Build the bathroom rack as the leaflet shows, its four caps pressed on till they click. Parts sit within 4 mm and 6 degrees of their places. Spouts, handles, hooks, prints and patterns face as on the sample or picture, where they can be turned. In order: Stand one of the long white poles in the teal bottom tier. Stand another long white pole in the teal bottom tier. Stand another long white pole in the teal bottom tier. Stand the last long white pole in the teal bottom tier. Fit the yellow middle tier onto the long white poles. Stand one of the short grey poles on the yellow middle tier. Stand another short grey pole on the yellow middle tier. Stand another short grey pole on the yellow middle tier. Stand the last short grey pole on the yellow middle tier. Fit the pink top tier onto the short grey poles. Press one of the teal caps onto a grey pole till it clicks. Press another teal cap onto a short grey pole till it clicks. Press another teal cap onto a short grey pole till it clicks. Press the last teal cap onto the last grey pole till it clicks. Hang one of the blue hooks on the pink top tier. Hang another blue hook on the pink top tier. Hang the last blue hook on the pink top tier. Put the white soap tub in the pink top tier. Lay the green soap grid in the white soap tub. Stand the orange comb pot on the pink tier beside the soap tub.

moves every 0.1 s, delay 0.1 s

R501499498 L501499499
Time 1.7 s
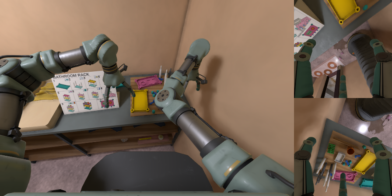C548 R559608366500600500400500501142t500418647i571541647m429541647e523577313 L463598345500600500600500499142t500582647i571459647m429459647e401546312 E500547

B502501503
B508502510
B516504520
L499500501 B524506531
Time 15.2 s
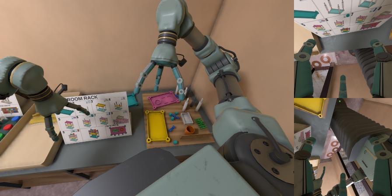C546 R510560318484583446497445416142t500418647i571541647m429541647e576552343 L412599313500600500588500547142t500582647i571459647m429459647e372547255 E472545

R487516546497526492500e505494498
R490521557497530491500e504490498
R496528566498534489500e507492497
R506535574499538487500e508490496
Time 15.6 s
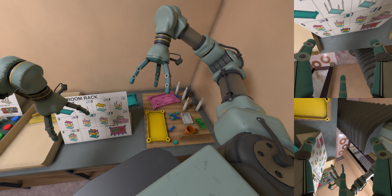C546 R505566335475582449466443425142t500418647i571541647m429541647e578549342 L412599313500600500588500547142t500582647i571459647m429459647e372546255 E472545

R519539580501541485500e507490497
R534544583502543484500e509491496
R550545583504543482500e511492494
R565544580506543481500e509492496
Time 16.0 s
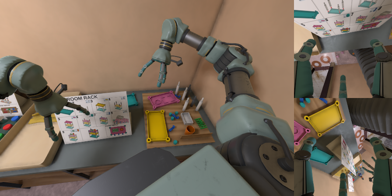C546 R513581364469587463425453453142t500418647i571541647m429541647e582546340 L412599313500600500588500547142t500582647i571459647m429459647e373547254 E472545

R578541574507541480500e508493496
R588536565508540480500e510494494
R593530554508536481500e508495496
R593522543508533481500e507496496
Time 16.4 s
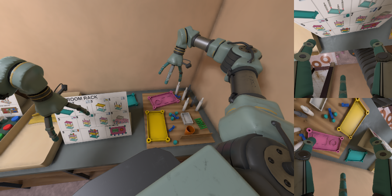C546 R541596391477596483403476495142t500418647i571541647m429541647e586543338 L412599313500600500588500547142t500582647i571459647m429459647e372547254 E472545

R587515532507529483500e505497497
R577509523507524485500e504498498
R564505515506519487500e503499497
R547502509505513490500e500499500
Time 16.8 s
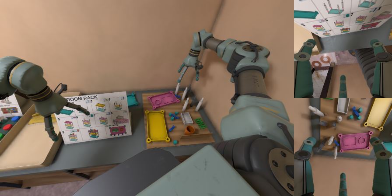C546 R572603403493600496404495528142t500418647i571541647m429541647e590542335 L412599313500600500588500547142t500582647i571459647m429459647e372547254 E472545

R528499504503508494500
R513498500
hold
hold
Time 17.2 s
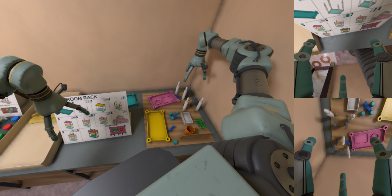C546 R582603405500600499407500537142t500418647i571541647m429541647e591541334 L412599313500600500588500547142t500582647i571459647m429459647e372547254 E472545

hold
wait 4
R498497497
hold
hold
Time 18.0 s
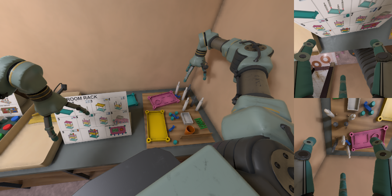C546 R582603405500600500407500537142t500418647i571541647m429541647e592541334 L412599313500600500588500547142t500582647i571459647m429459647e372547254 E472545

R500498498
hold
Rt500508500i493496500m507496500 L499495497t500492500i493504500m507504500
R499496498t500512500i490494500m510494500 L499489494t500488500i489506500m511506500
R498500500t500511500i490494500m510494500 L496481485t500489500i490506500m510506500
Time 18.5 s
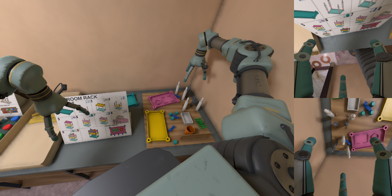C546 R582603405500600500407500537142t500420647i569540647m431540647e592541334 L412598313500600500588500547142t500580647i570460647m430460647e372546254 E472545

R497510501t500509499i491495499m509495499 L493476473t500491500i491505500m509505500
R497524502t500506500i491495500m509495500 L489472458t500494500i490506500m510506500
R496535503t500505500i490495500m510495500 L487472446t500495500i490506500m510506500
R496539503501500500500t500505500i490494500m510494500 L485473439t500495500i491505500m509505500
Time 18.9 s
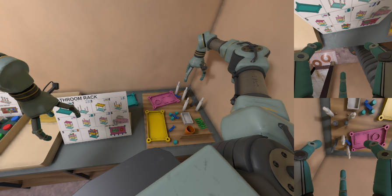C546 R582606406500600499407500537115t500434647i556532647m444532647e590543335 L409591305500600500589500546115t500567647i556467647m444467647e369542248 E472545

R497538502t500507500i490494500m510494500 L485475436t500493500i490506500m510506500
R498531500t500508500i490494500m510494500 L484477435t500492500i490506500m510506500
R499522499t500508500i490494500m510494500 L484478434t500492500i490506500m510506500
R499513499t500508500i490494500m510494500 L484480435t500492500i490506500m510506500
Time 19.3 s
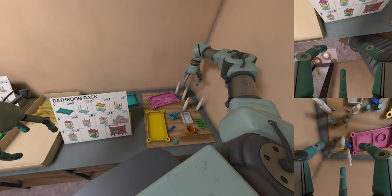C546 R581620408500600500407500537092t500441647i545526647m455526647e588550338 L404582284500600500589500547092t500559647i545474647m455474647e362538228 E472545

R500506498t500508500i490494500m510494500 L485482436t500492500i490506500m510506500
Rt500509500i489494500m511494500 L486487442t500491500i489506500m511506500
Rt500511500i489494500m511494500 L488493450t500490500i489506500m511506500
Rt500512500i495497500m505497500 L491500463t500488500i489506500m511506500
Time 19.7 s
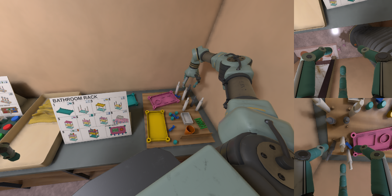C546 R581624408500600500407500537067t500451647i533519647m467519647e587552338 L398576262500600501588500547068t500549647i533481647m467481647e359537206 E472545

Rt500512500i496497500m504497500 L494507476t500488500i495503500m505503500
Rt500512500 L497508488t500487500i495503500m505503500
Rt500510497i485491494m515491494 L499506495t500487500
Rt500503500i499500500m501500500 Lt500490497i485509494m515509494
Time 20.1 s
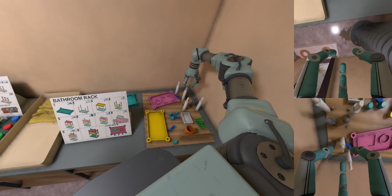C546 R581624408500600500407500537047t500466647i526515647m474515647e587552339 L396577252500600500588500547044t500534647i524486647m476486647e360539195 E472545

Rt500508497i490495496m510495496 Lt500497500i499501500m501501500
R500498498t500500501i506504502m494504502 Lt500498500
Rt500500501
Lt500499500
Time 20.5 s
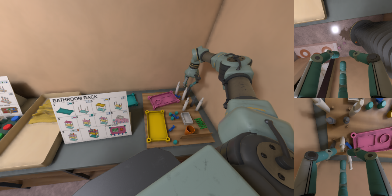C546 R581624408500600500407500537030t500474645i519511644m481511644e587552338 L396578251500600500588500547030t500526646i519489646m481489646e360540194 E472545

Li501499500m499499500
hold
hold
R500499499 L500498498
hold
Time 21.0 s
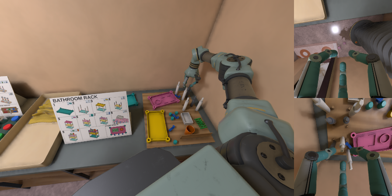C546 R581624408500600500407500537042t500471647i525514646m475514646e587552338 L396578251500600500588500547034t500525646i521488647m479488647e360540195 E472545

hold
R500498498
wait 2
R501504497 L500499498
R502512497
R502524497
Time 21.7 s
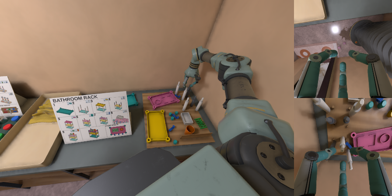C546 R581625408500600500407500537042t500471647i525514646m475514646e587553339 L396578251500600500588500547034t500525646i521488647m479488647e360540194 E472545

R501532498
R500535498
R500531498
R500524498
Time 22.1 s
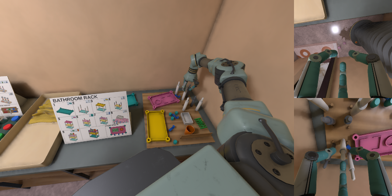C546 R581635408500600500407500537042t500471647i525514646m475514646e585559339 L396578251500600500588500547034t500525646i521488647m479488647e360540194 E472545

R500516498
R500508498
hold
R499499498
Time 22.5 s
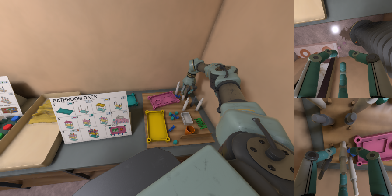C546 R582643408500600500407500537042t500471647i525514646m475514646e582563340 L396578251500600500588500547034t500525646i521488647m479488647e360540194 E472545

hold
hold
Rt500504500i497498500m503498500
Rt500505500
Rt500505500i497498500m503498500
